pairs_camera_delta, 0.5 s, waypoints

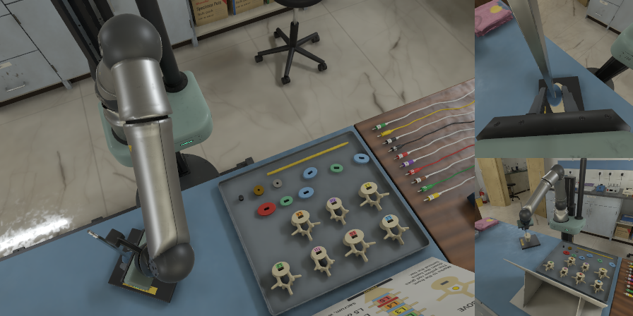R -241 224 766, -57 22 79, 28 -85 44, 30. Base. Camera 904, -7 -48 -87

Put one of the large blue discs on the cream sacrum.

position x=+4 y=+25 z=+45 rotation rx=-0.2 ry=+0.1 rz=-0.1 grip=-30 | base forward=+0 left=+0 turn_left=+0.0
